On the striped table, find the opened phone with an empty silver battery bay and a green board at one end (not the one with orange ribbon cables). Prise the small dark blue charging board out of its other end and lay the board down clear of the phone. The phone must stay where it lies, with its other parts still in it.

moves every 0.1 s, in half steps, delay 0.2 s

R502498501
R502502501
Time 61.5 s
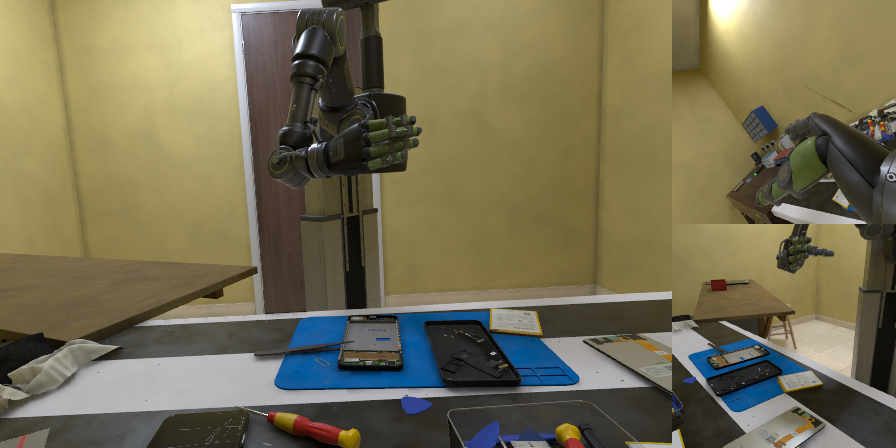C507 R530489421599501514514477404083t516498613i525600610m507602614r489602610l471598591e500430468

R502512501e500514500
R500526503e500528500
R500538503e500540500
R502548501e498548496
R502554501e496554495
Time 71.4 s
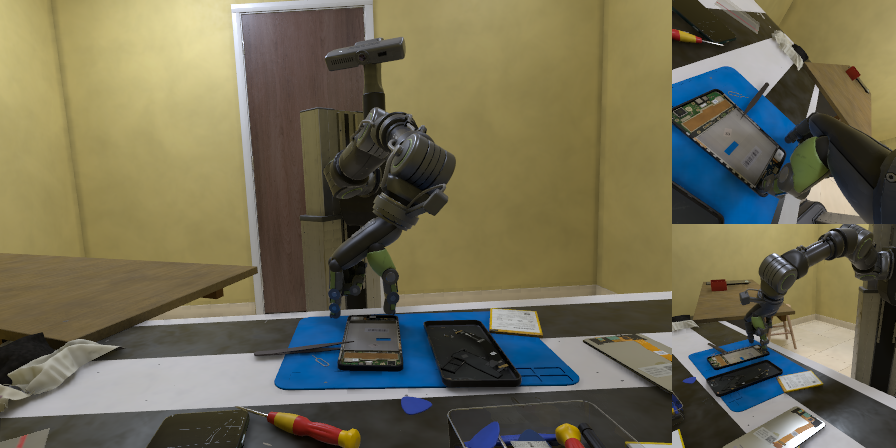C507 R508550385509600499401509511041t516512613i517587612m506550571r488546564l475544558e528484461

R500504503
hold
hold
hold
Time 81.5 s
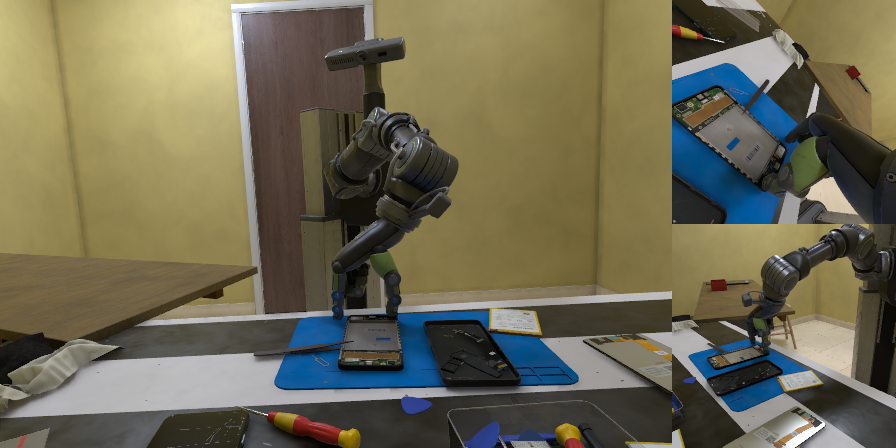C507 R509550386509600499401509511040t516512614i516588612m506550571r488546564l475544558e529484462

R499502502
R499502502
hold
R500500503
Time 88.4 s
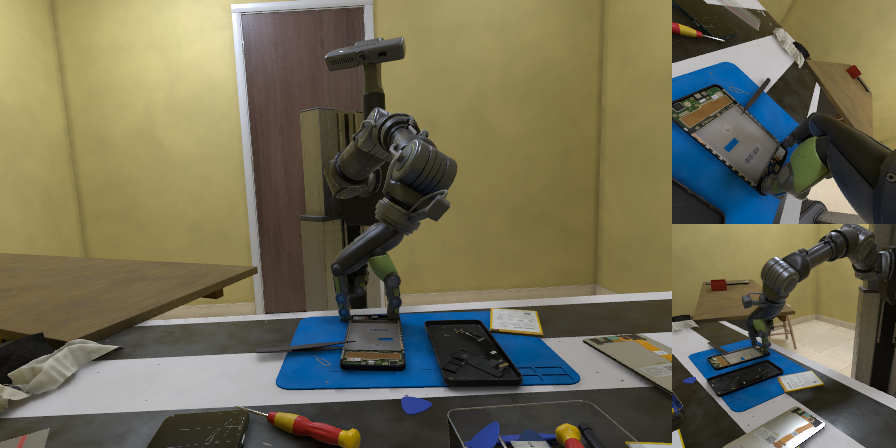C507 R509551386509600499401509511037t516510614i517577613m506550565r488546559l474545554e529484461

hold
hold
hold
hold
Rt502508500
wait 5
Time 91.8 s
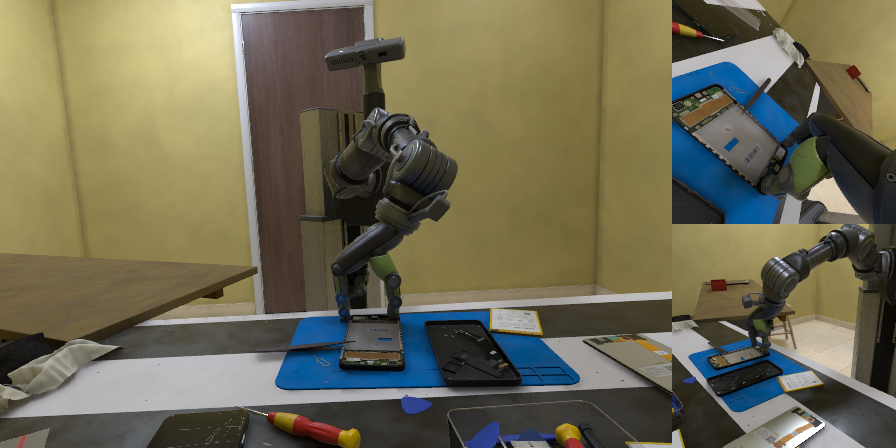C507 R509551386509600499401509511037t516510613i517577613m506550565r488546559l474545554e529485461

R499498502499500494500
R499500502499500494500
R499500502499500494500
R499500502499500494500t500508500
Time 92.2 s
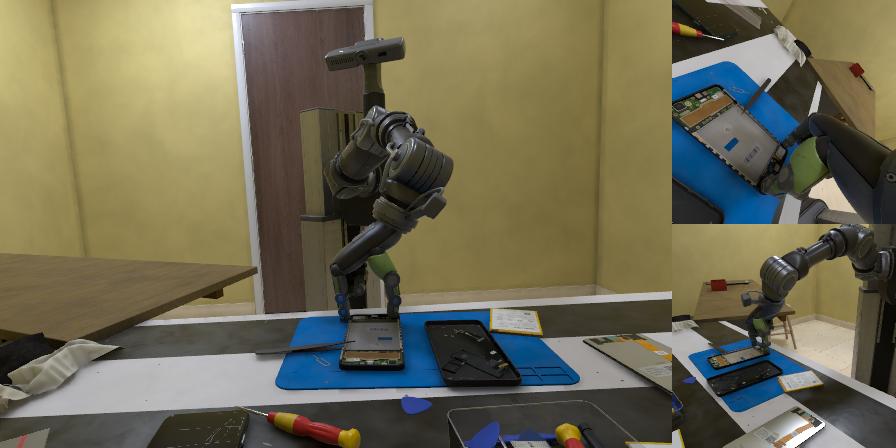C507 R509551386511599499401512511037t517510613i517577613m506550565r488546559l474545554e529483462

R499500502500500493500
R499500502500500493500
R500500503499502492500
R500500503
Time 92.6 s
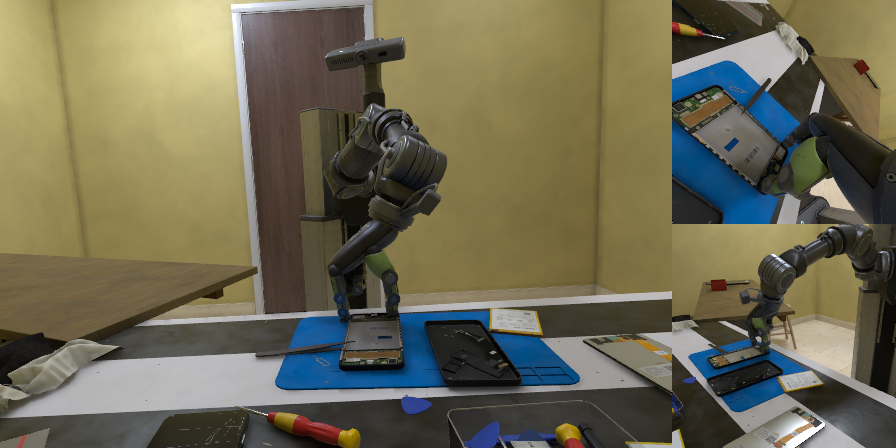C507 R509551386515599499402516510037t516510613i517577613m506550565r488546559l474545554e528482462

R499500502499500494500
R499500502500500493500
R499500502499500492500
R499502502500500493500
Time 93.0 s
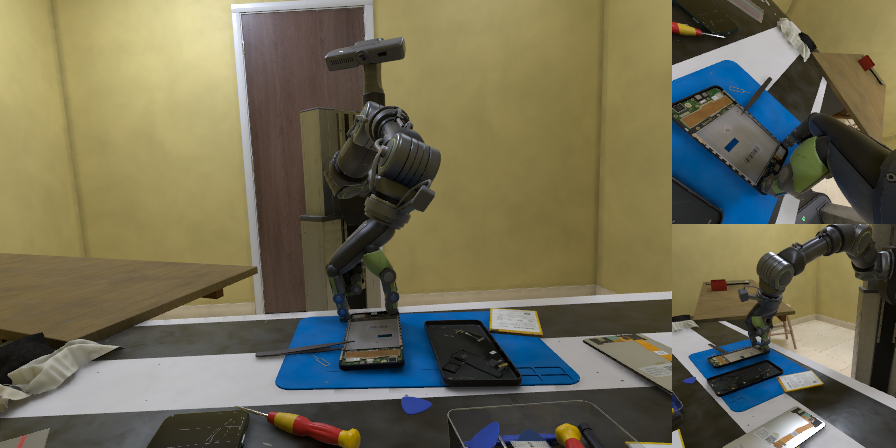C507 R509550386519598498402519511037t516510613i517577613m506550565r488546559l474545554e526481462

R502502501t500506500i501494500
R504502501500500497500t500505500i501494500
Rt500505500i501494500
Rt500505499i501494499
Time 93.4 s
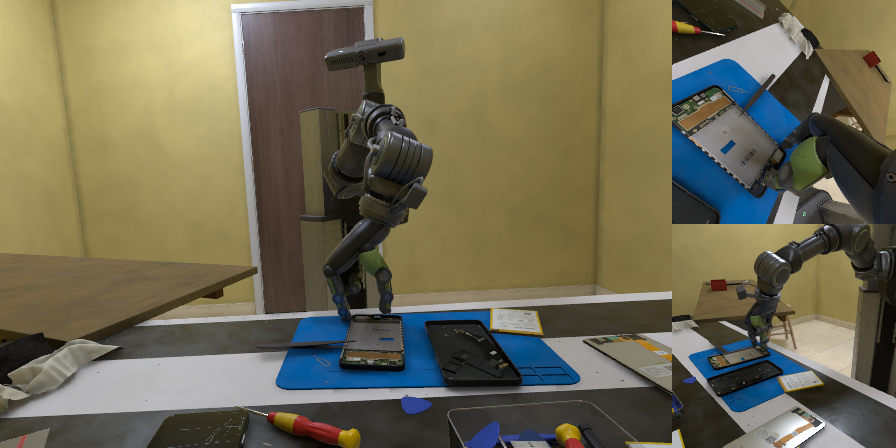C507 R508550386522597498403522511026t517519613i518573613m506550565r488546559l474545554e525480462

Rt500505499i501494499
R502500501i501495499
hold
Rt500502500i500498500
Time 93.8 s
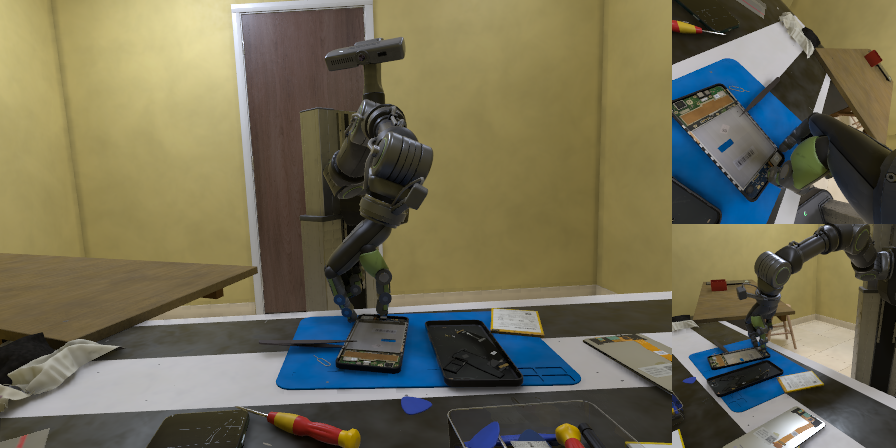C507 R509551386523597497403523511017t517524613i519566612m506550565r488546559l474545554e525480462

hold
Ri500498500
Rt500502500
Rt500503500i500497500
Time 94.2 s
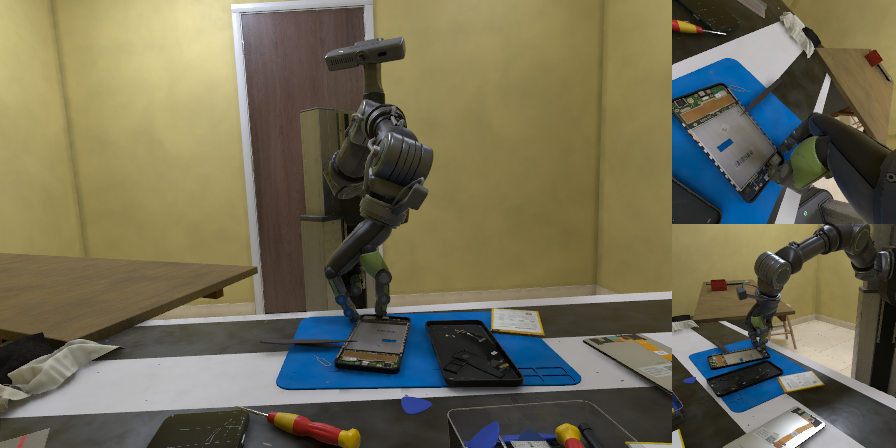C507 R509551386523597497403523511014t517526613i519564612m506550565r488546559l474545554e525480462

Rt500504500i501497500
Rt500504500i501496499
Rt500505500i501496499
hold
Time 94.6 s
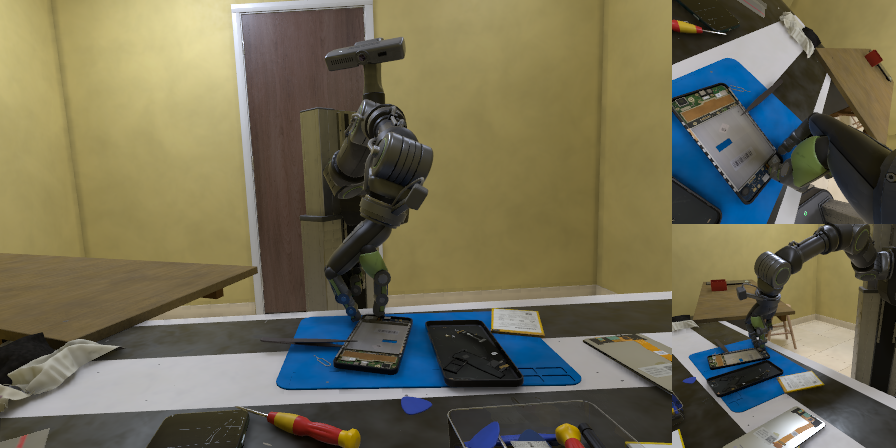C507 R509551386523597497403523511011t517529613i519562612m506550565r488546559l474545554e525480462

hold
Rt499499501i499503501m500500505r500500504l500499504
Rt500503501i500499500m500500506r500500505
R499496502t499498501i498511502
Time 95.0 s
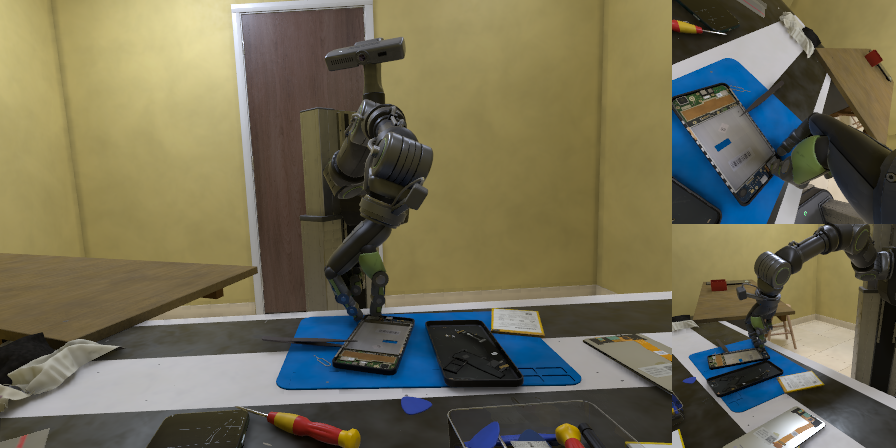C507 R509551386523597497403523511004t517533613i520558611m506550565r488546559l474545554e525480462

R499488502499500504500t500493500i498515502
R499478502501500508500t500486500i497519501
R504472501501500513500t500483500i498518500
R510474497501500516500t500485500i499515499
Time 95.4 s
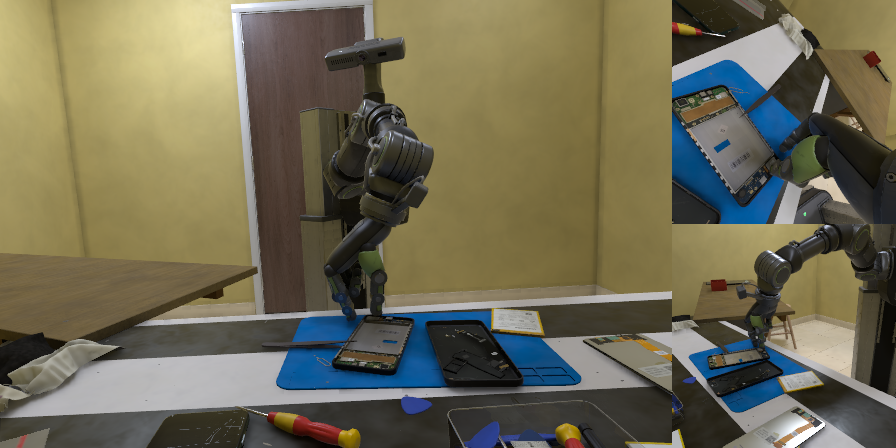C507 R509550386521598497403522511014t516530614i518570613m506550571r488546563l474544558e525480462

R519482494502500518500
R527488490502500518500
R534494487502500518500
R534498487502500518500
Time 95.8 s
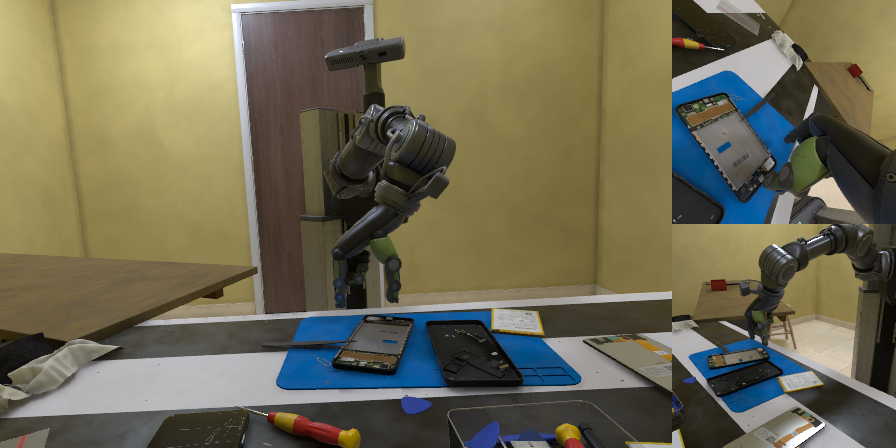C507 R511545385510599499401510511038t516514614i517587612m506550571r488546563l474544558e528483462

R526502491501500516500
R514502498500500510500
hold
hold
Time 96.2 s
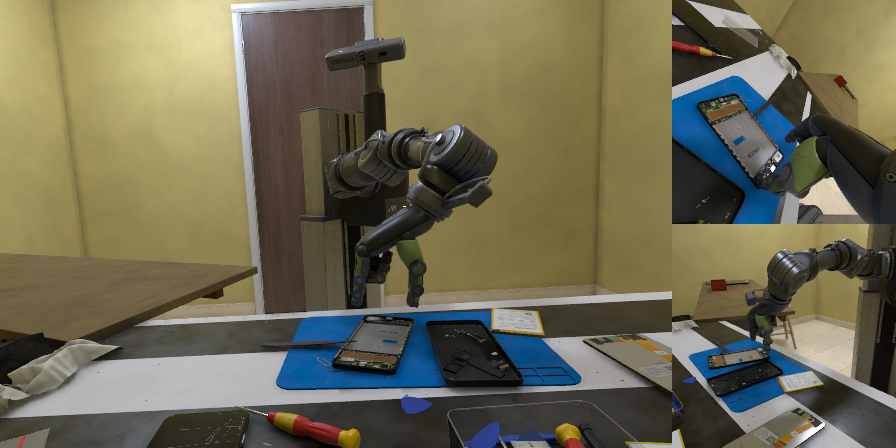C507 R517545382498600500401498511040t516513614i517588612m506550571r488546563l474544558e529496458

hold
hold
R503500500493498503500
R506502499485496504500
R509500501479494505500
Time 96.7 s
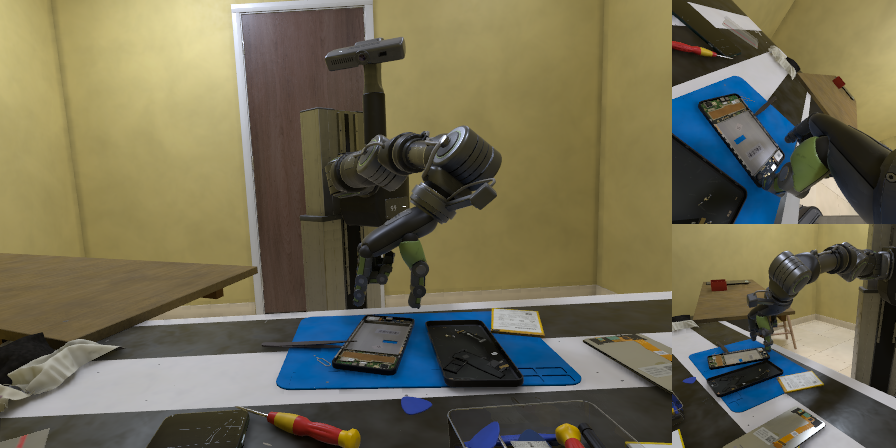C507 R517545382497600500401497511040t516513614i517588612m506550571r488546563l474544558e528499458

R508500503475494507500
R506500502474494509500
R506502499474494509500
R504500501478496507500
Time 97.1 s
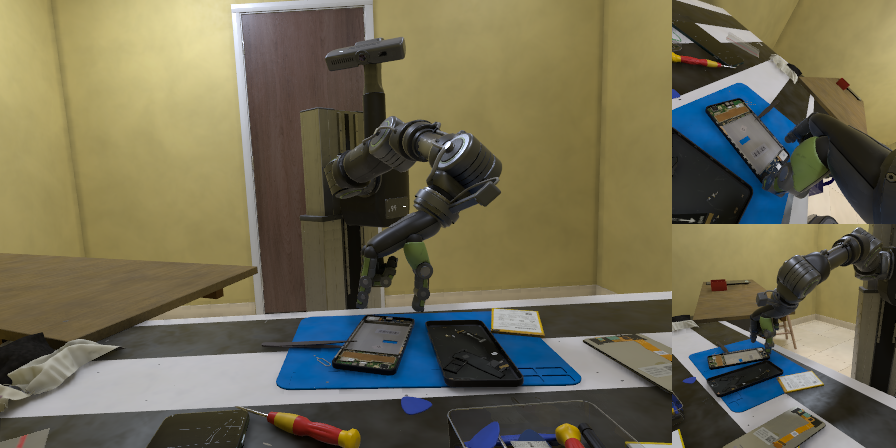C507 R518546381494599487400495508040t516513614i517588612m506550571r488546563l474544558e536488463

hold
hold
hold
R502506501
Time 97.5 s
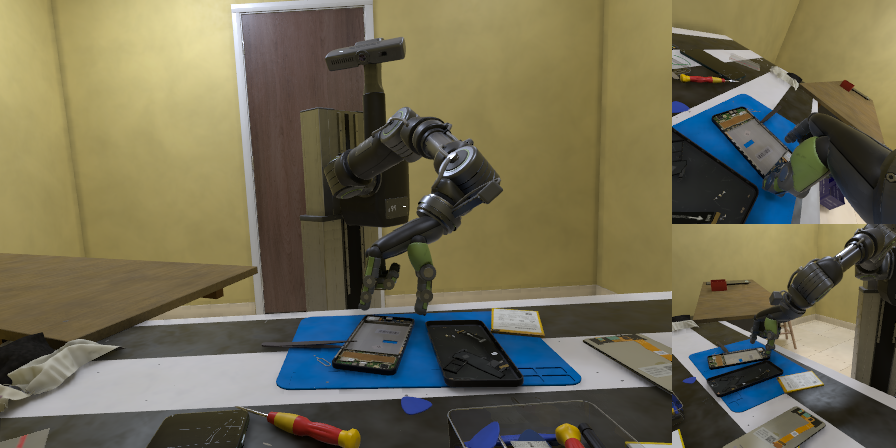C507 R519547381490596473401492506040t516513614i517588612m506550571r488546563l474544558e542484468

R500514503
R500516503
R500512503
R498506503
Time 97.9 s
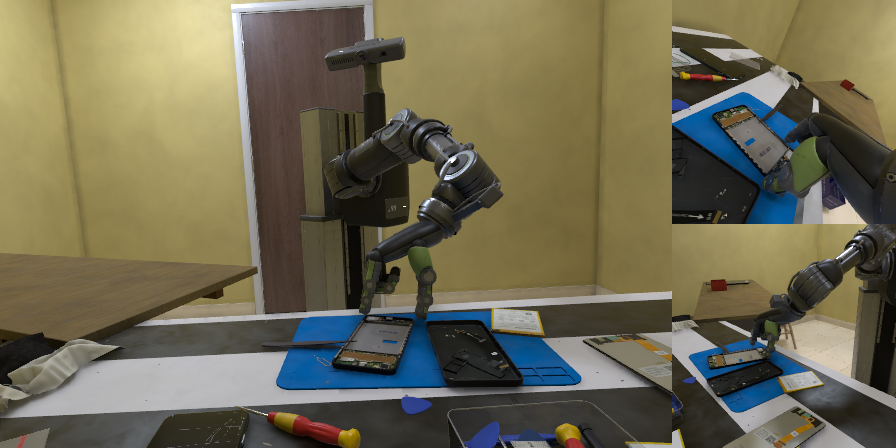C507 R519548381490596473401492506040t516513614i517588612m506550571r488546563l474544558e542485468

R494500505
R491496509
R492498511
R492498511
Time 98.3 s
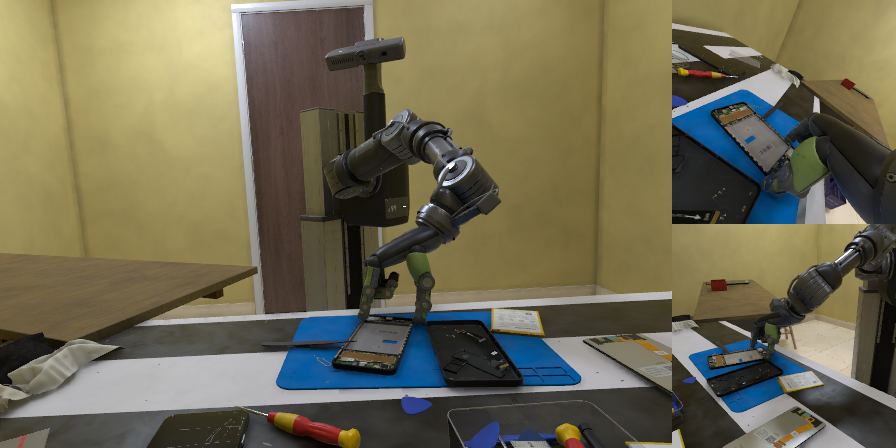C507 R518550381490596473401492506040t516512614i517588612m506550571r488546563l474544558e543486468

R489498512
R486496512
R486496512
R489498512
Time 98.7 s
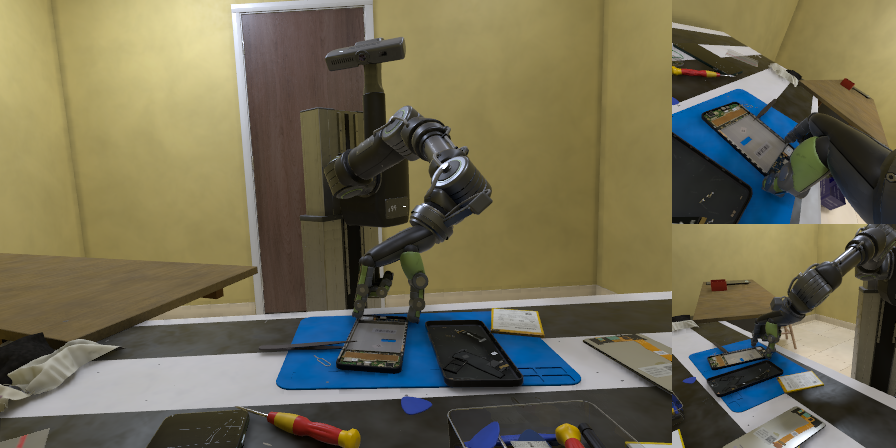C507 R516550383490596473401492506040t516512614i517588612m506550571r488546563l474544558e543484469

R490498510
R491498509
R491498509
hold
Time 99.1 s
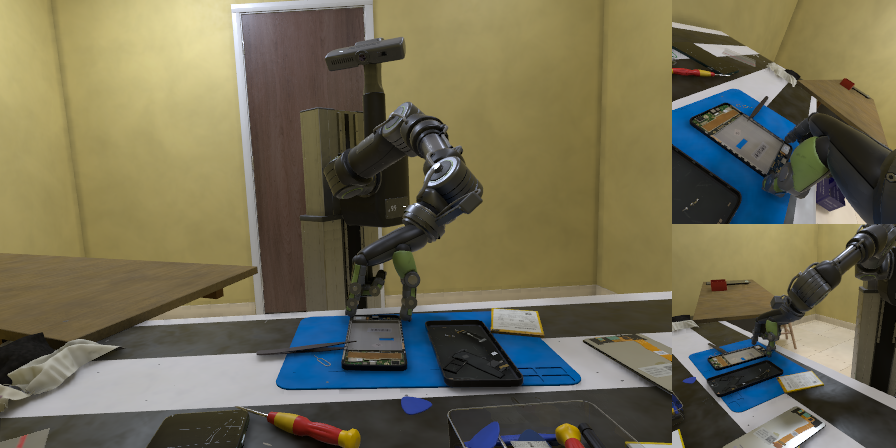C507 R514550385490596473401492506040t516512614i517588612m506550571r488546563l474544558e544482470

R497498505
R500494503
R502490501
R502484501
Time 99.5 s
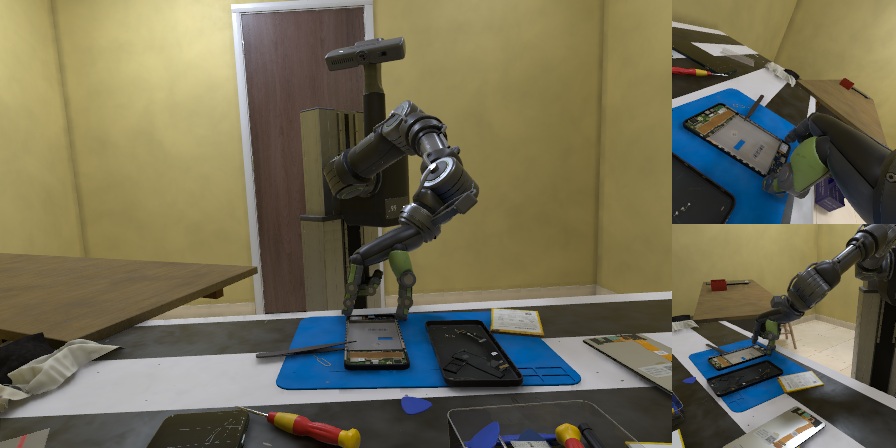C507 R513550386490596473401492506040t516512614i517588612m506550571r488546563l474544558e544481471

R499482502501500498500
R493486503509500494500
R487496501519500487500
R484502498524502483500
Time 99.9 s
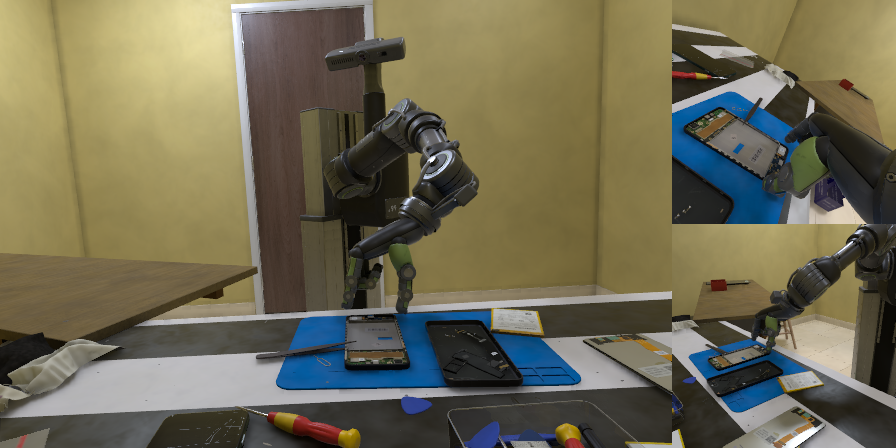C507 R513548386491596474401492506040t516512614i517588612m506550571r488546563l474544558e544480471

R485502497526502481500
R487502498526502481500
R487502501522502483500
R492504501513502489500
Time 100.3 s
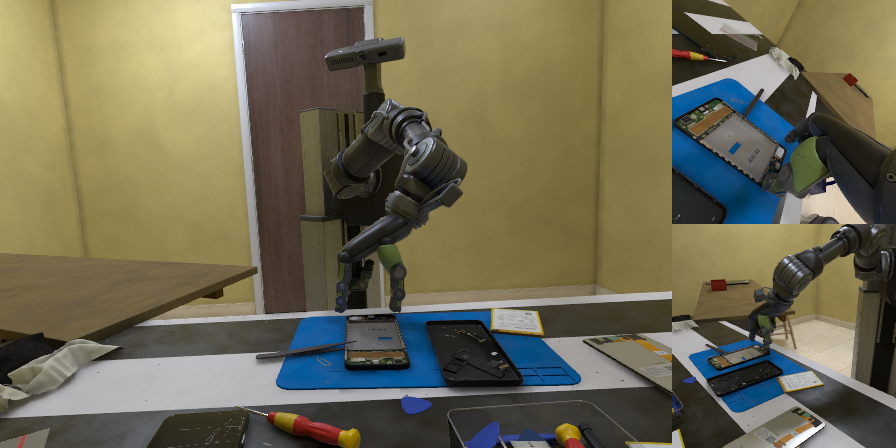C507 R510548385503600491400503507040t516512614i517588612m506550571r488546563l474544558e535480466

R496506502
R500502503501500498500
hold
hold
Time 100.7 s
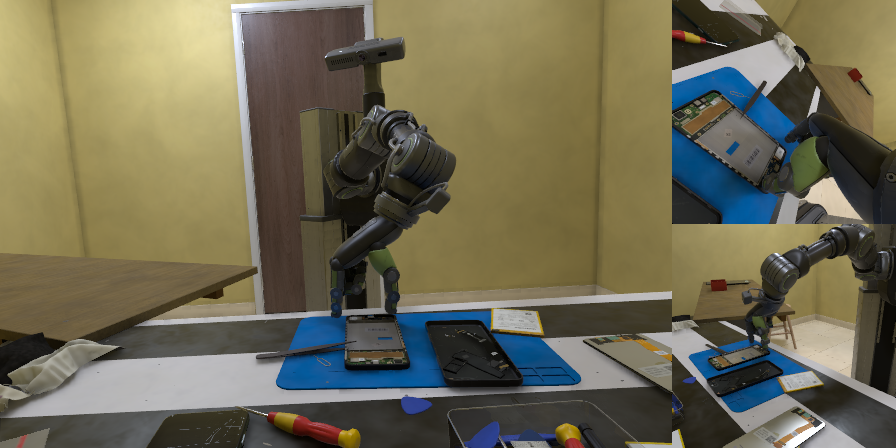C507 R509549385509600499401509508040t516512614i517588612m506550571r488546563l474544558e529483462

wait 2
R500500500500492500500
R500502500500484500500
R500502500500482500500
R500500500499482502500
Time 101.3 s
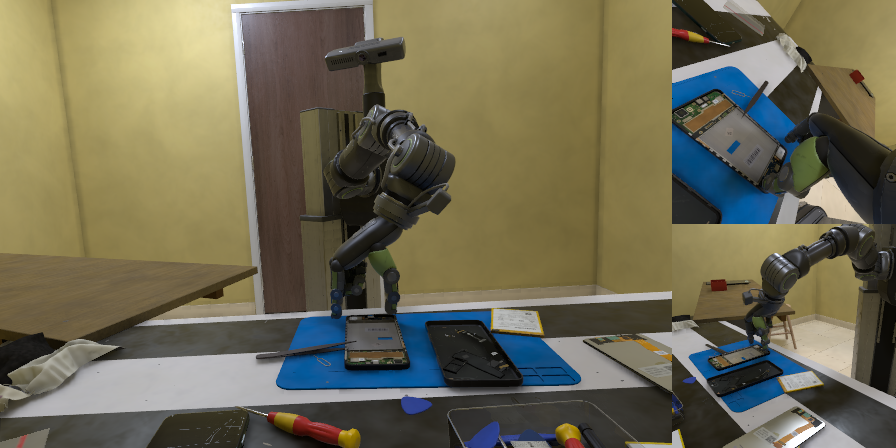C507 R509549385509600500401509507040t516512614i517588612m506550571r488546563l474544558e529483462

R500500500499488502500
hold
hold
hold
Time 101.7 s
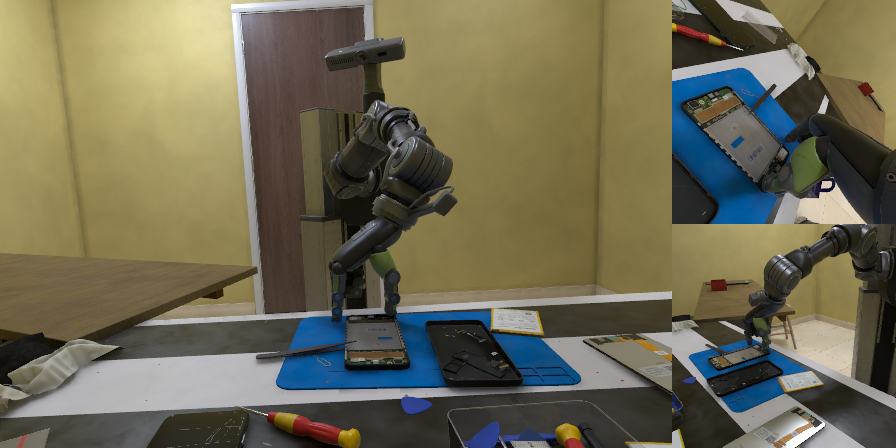C507 R509550385509600501401509495040t516512614i517588612m506550571r488546563l474544558e530480463

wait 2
R499500502
hold
R499502502
hold
R500502503
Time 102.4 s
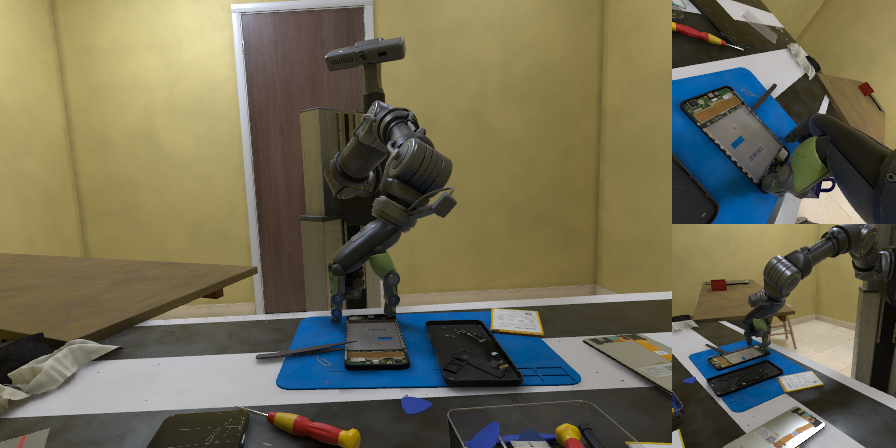C507 R509551385509600501401509495040t516512614i517588612m506550571r488546563l474544558e530481463

hold
R500502503
hold
Rt500500499
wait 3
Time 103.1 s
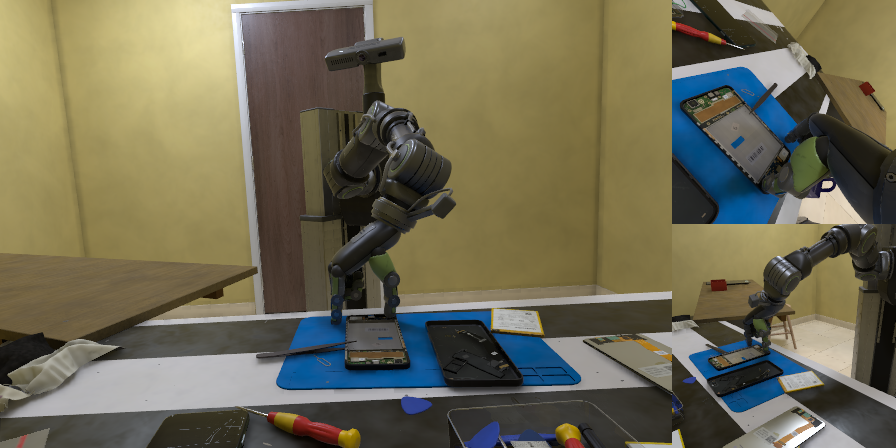C507 R509551385509600500401509495041t516512613i517588612m506550571r488546563l474544558e530481463

hold
R499500504
Rt500500501
hold
Rt499501501
R500502503
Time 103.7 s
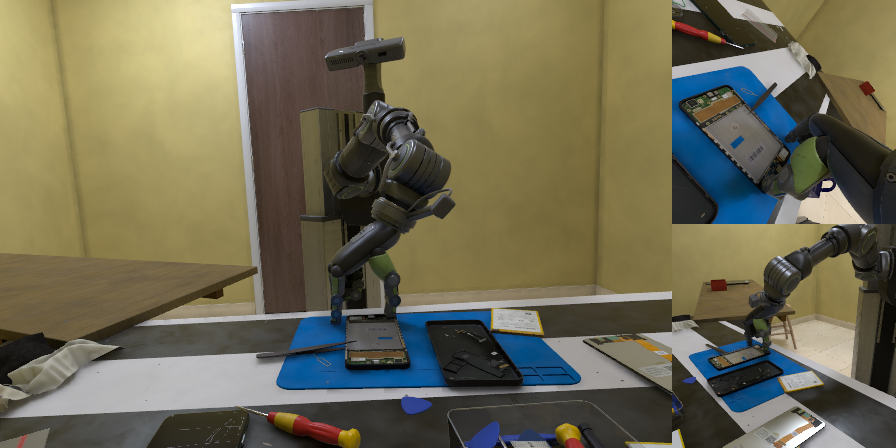C507 R509551385509600500401509495041t517511613i517588612m506550571r488546563l474544558e530481463

hold
hold
R500502503
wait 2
Rt500502499
hold
R502498501
R502496501
R500494503
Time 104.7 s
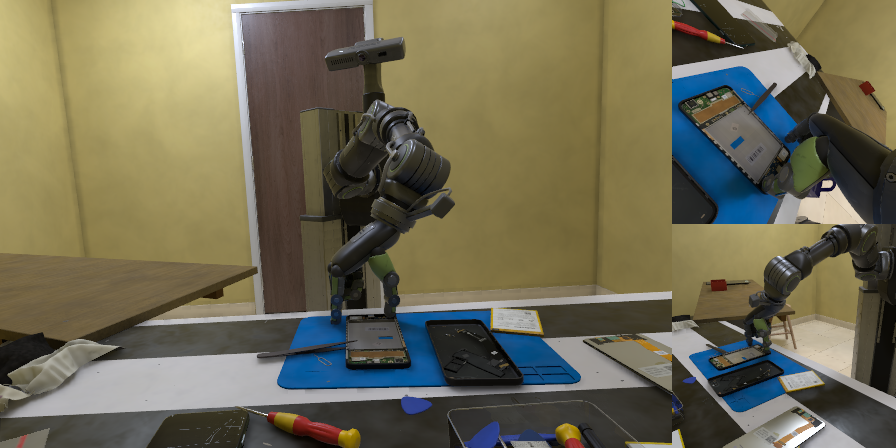C507 R509551385509600501401509495041t516511613i517588612m506550571r488546563l474544558e530480463

hold
Rt500500501
hold
Rt500499500
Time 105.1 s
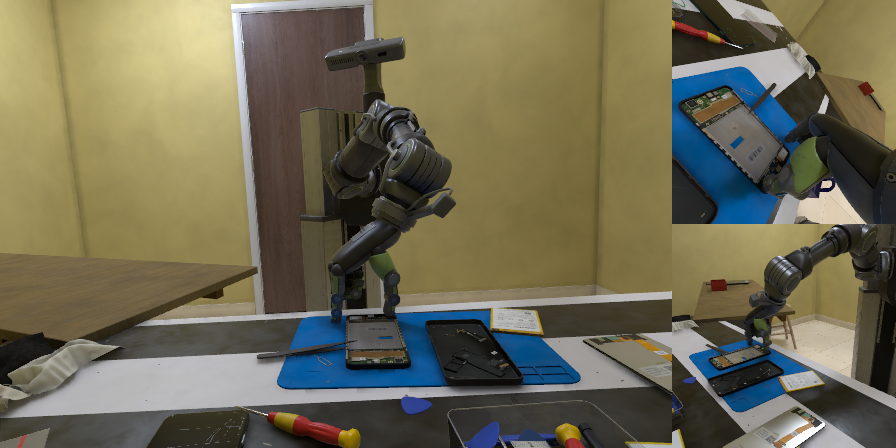C507 R509551385509600501401509495039t516513613i517588612m506550571r488546563l474544558e530480464

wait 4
R500496503
R502496504500498503500
R502498504
hold
R499502502
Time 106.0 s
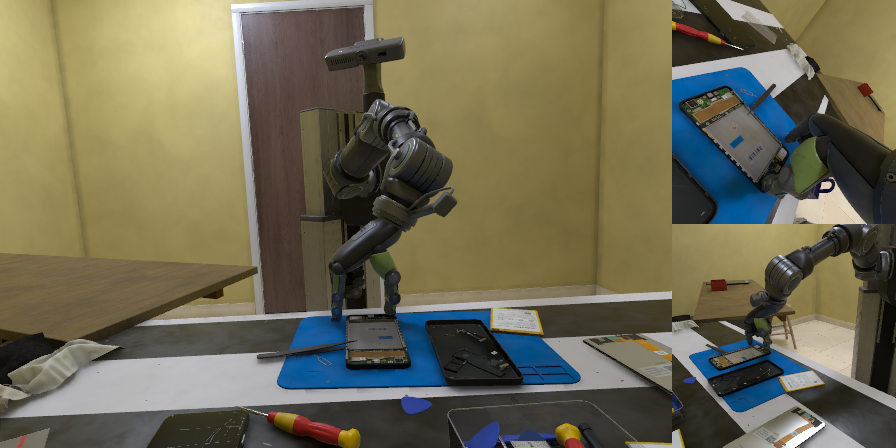C507 R509550386508600501400508494040t516512613i517588612m506550571r488546563l474544558e531480464

R499502502
R499502502
R500502503
hold
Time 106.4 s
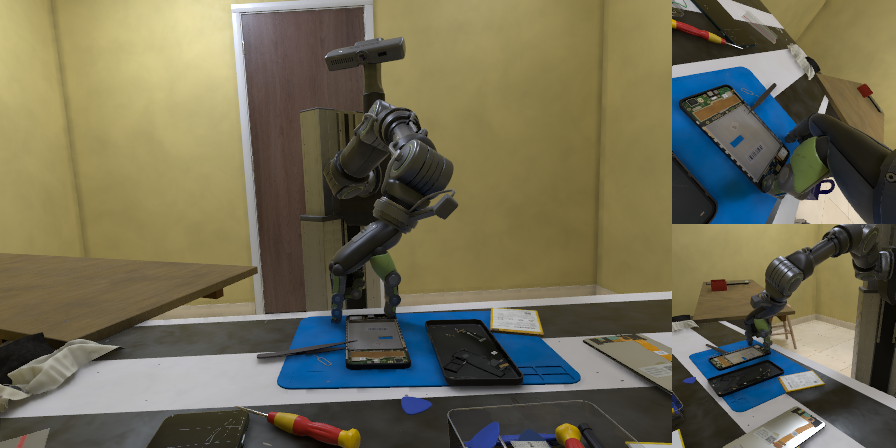C507 R509551386507600501400507494041t516512613i517588612m506550571r488546563l474544558e531480464

Rt500501501
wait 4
R502500501
R502498501t501500500
hold
Rt501500499
R500498500
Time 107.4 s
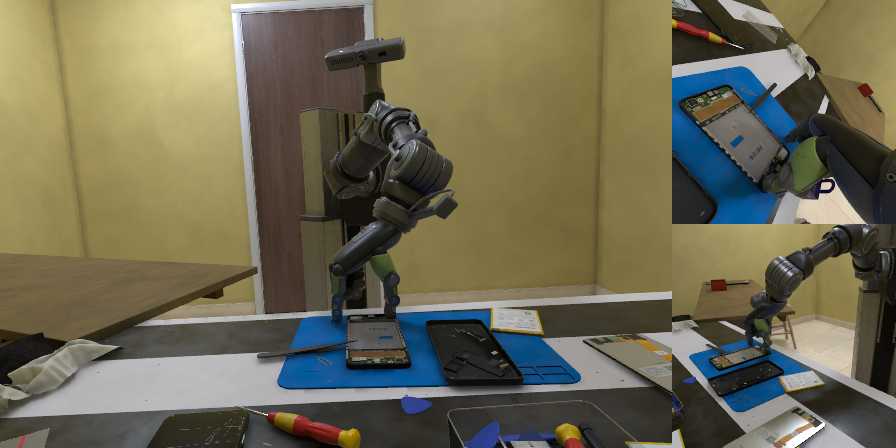C507 R509551386508600501400508494040t516512614i517588612m506550571r488546563l474544558e531480464

hold
R500498500
R500498500
hold
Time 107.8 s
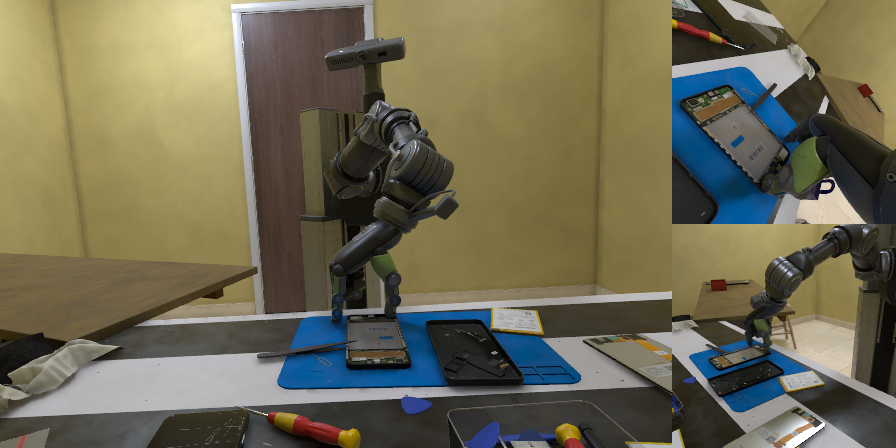C507 R509551385507600501400508494040t516512613i517588612m506550571r488546563l474544558e531481464

hold
hold
Rt500500501
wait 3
R502500501
hold
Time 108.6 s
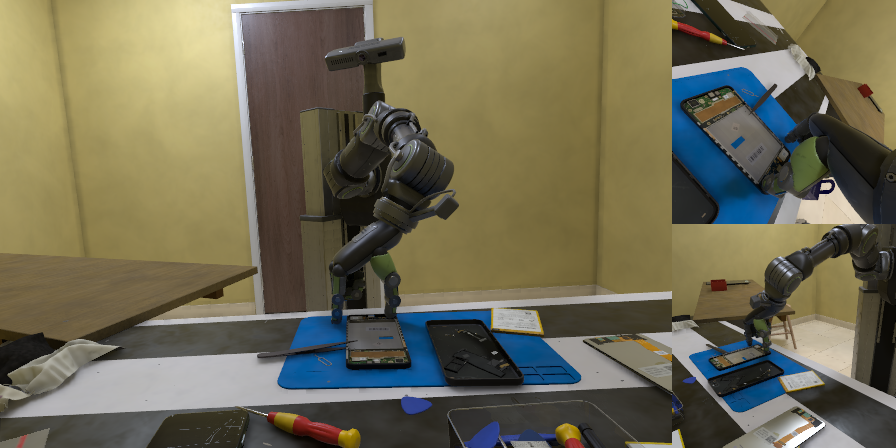C507 R509551385507600501400507494040t516512614i517588612m506550571r488546563l474544558e531481463

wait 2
R500500503498500499500i500497500
R500502503500500497500t500502500i500495501
Rt500497499
hold
Rt500497500
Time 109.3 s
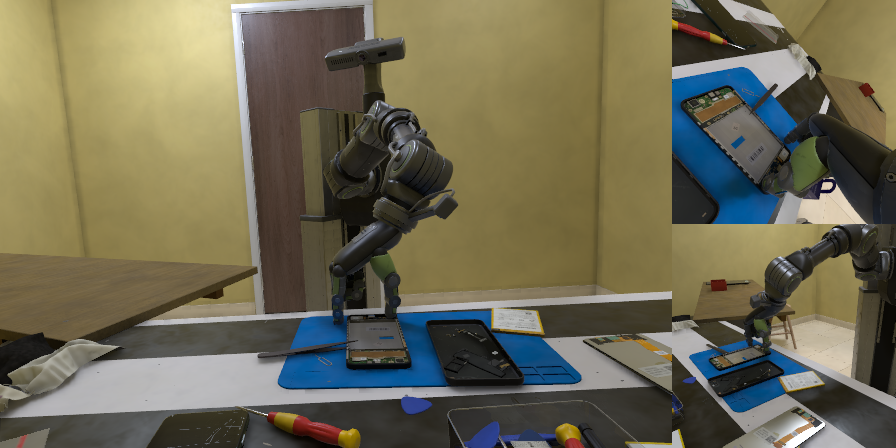C507 R509551385509600501401509494039t516512614i517585612m506550571r488546563l474544558e530481463

Ri500497500
Ri500497500
hold
Ri499500500
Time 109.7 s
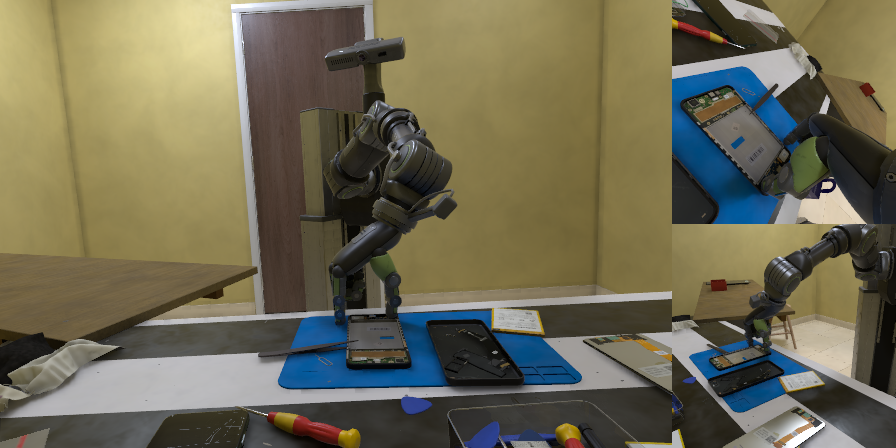C507 R509551385509600501401509494039t517511613i517583613m506550571r488546563l474544558e530481463

hold
hold
Ri501497500
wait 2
Ri500501500
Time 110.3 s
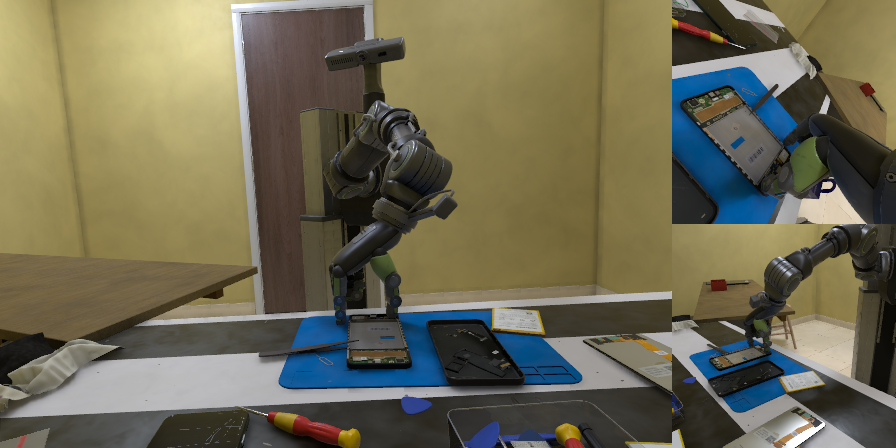C507 R509551385509600501401509494039t517510614i517582613m506550571r488546563l474544558e530481463

Ri499502500
hold
Ri500499500
Ri501496501
Ri501496501
Ri500497500
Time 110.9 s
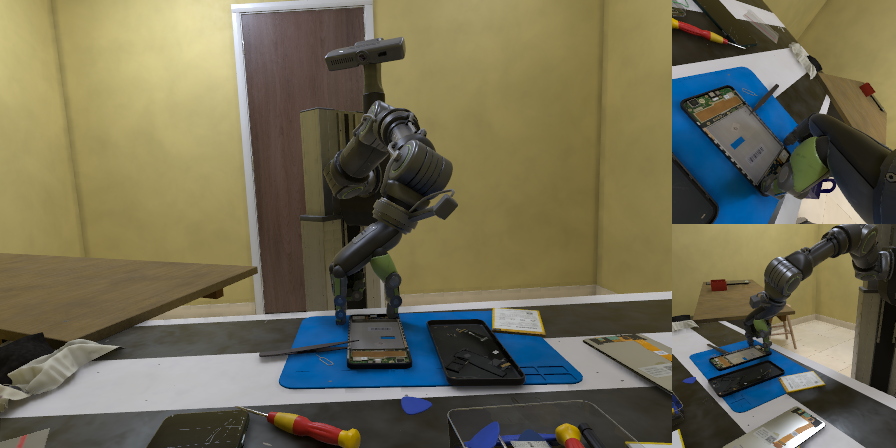C507 R509551385509600501401509494040t517510614i517583613m506550571r488546563l474544558e530481463

Ri500495500
Ri500497500
Ri500499500
Ri500499500
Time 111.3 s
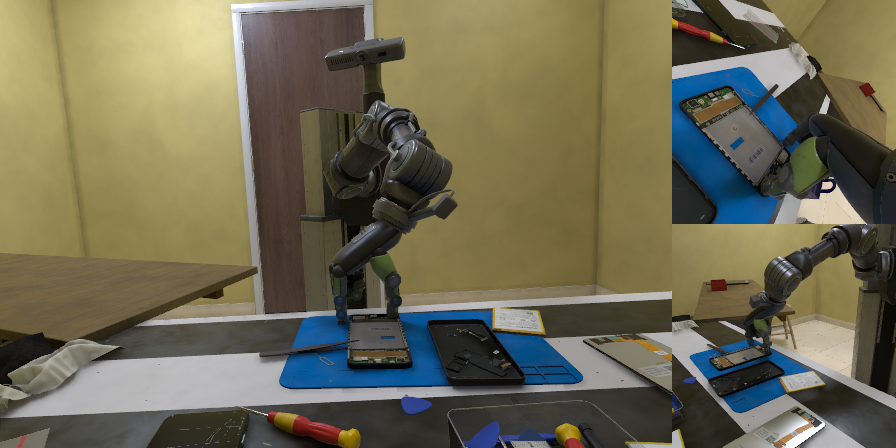C507 R509551385509600501401509494039t516509614i517579613m506550571r488546563l474544558e530481463

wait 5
Rt500502500i500502500
Rt500505500i500499500m500500498r500500498l500500499
Rm500499497l500500498
R499500502t500505500i500498500r500500498
Rm500500497r500500498l500500498
hold
Rr500500498
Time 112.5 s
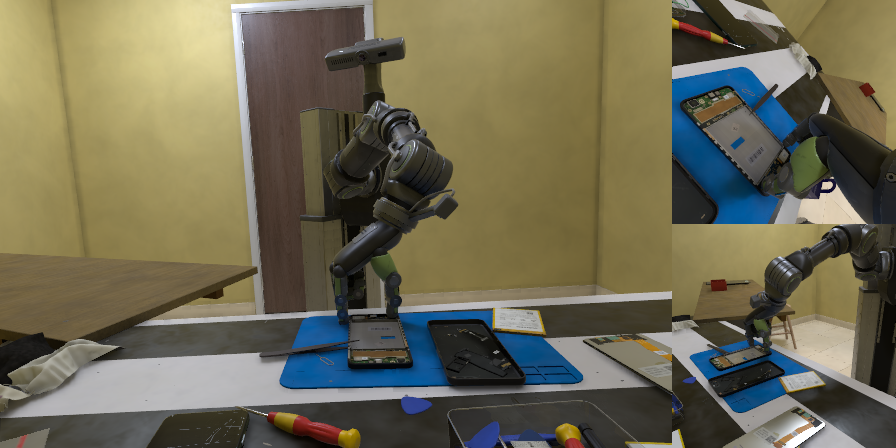C507 R509551385509600501401509494037t516511614i517579613m506549568r488546561l474544556e530481463

Rm500500499
hold
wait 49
R499500502500500497500
R499500502501500496500
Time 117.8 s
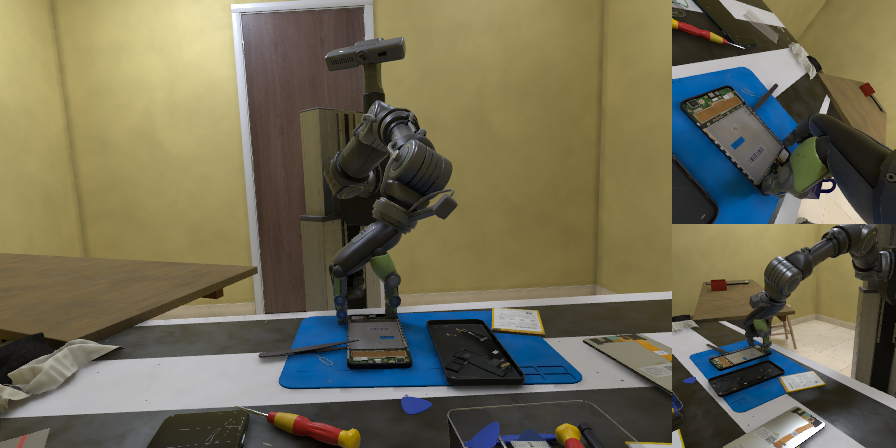C507 R509551385509600501401509494037t516511614i517579613m506549566r488546559l474544555e530481463

R499500502499500494500
R499500502499500494500
R500500503499500494500
R500500503501500496500
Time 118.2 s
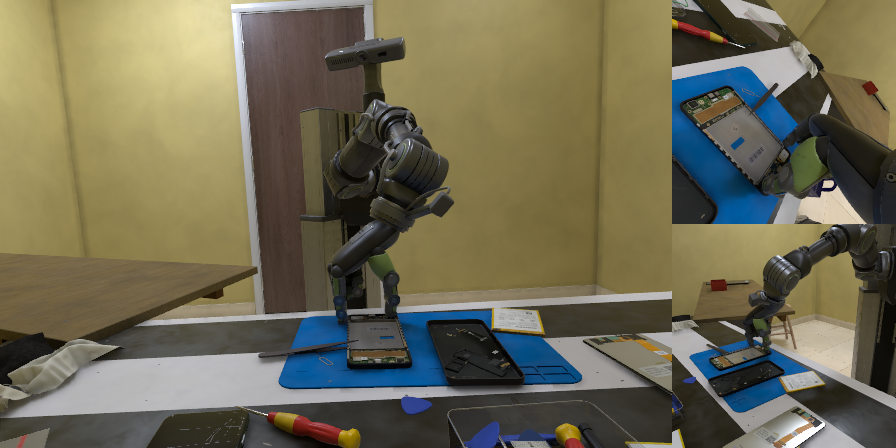C507 R509551385511599501401511494037t516511614i517579613m506549566r488546559l474544555e529480463

hold
Ri500497500
hold
hold
hold
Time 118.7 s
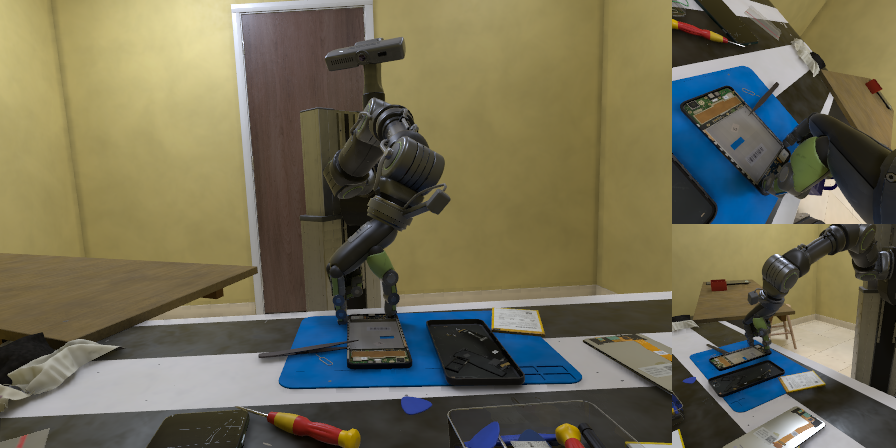C507 R509551385513599501401513494037t516512614i517579613m506549566r488546559l474544555e529479463

R500500500
R500500500500500497500
R499500502499500494500
R499500502500500493500
R499500502500500493500
R499500502500502493500
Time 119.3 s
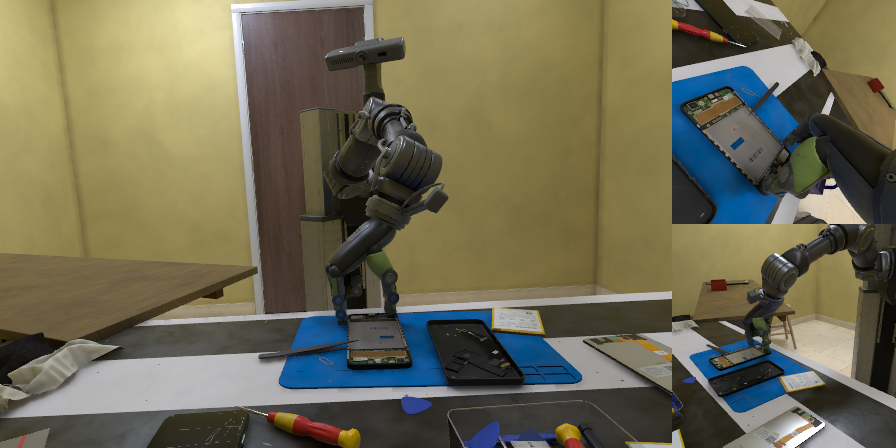C507 R509551385515599500401515494037t516511614i517579613m506549566r488546559l474544555e528479464

R499500502500502493500
R500500503500500493500
R500502503
hold
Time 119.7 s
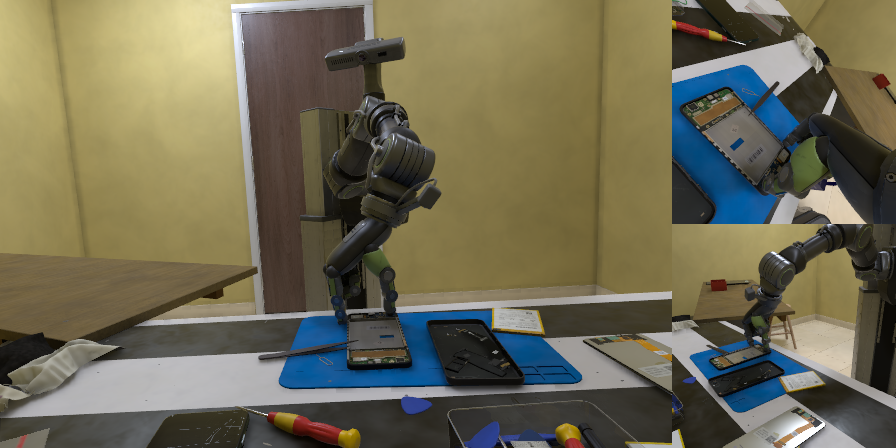C507 R508550385519598500402519494036t516511614i517579613m506549566r488546559l474544555e526478463

R502502501
hold
hold
hold
